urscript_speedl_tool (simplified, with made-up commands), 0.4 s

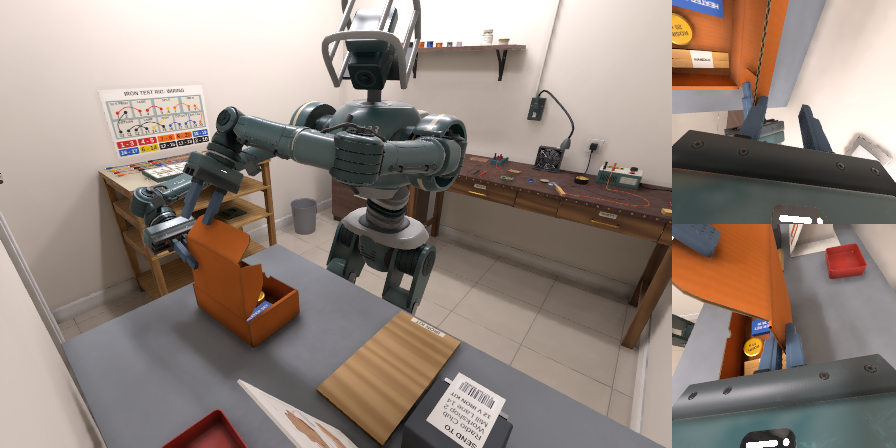R -318 405 635, 70 48 -53, -59 -1 -80, 7. L -292 289 630, -36 81 -47, -48 -59 -65, 41. Base. Camera 551, 0 44 90, 100 0 0

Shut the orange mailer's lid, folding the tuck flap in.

right: speedl(in_tool([0.000, 0.000, 0.000, 0.00, 0.00, 0.00]), a=5)
right: rq_move(255)
left: speedl(in_tool([-0.001, -0.058, 0.054, 0.00, 0.00, 0.00]), a=5)
left: rq_move(157)
set_base([0.000, 0.000, 0.000])
